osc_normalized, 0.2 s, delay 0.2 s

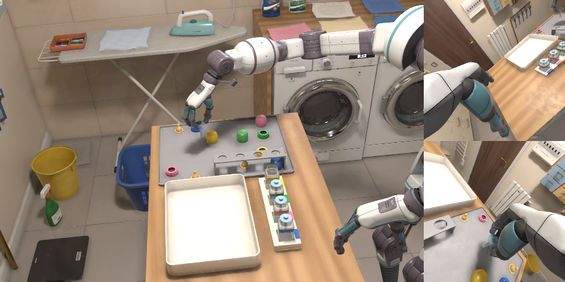R 689 -582 161, 2 -3 -100, 99 15 1, 32, tips 21 32 154, 34 83 154, 9 84 155. L 599 353 352, 1 0 -100, -87 50 0, 119, tips 21 14 152, 30 -130 154, 6 -130 154. Base. Camera 1194 942 1268, -27 -75 -60, -92 38 -6

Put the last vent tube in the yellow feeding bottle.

[-0.120, 0.264, 0.052, -0.006, -0.010, 0.043, 0.71, 0.000, 0.000, 0.000, 0.000, 0.000, 0.000, 0.000, 0.000, 0.000, 0.000, 0.000, 0.000, 0.000, 0.000, 0.000, -1.00, 0.000, 0.000, 0.000, 0.000, 0.000, 0.000, 0.000, 0.000, 0.000, 0.000, 0.000, 0.000]
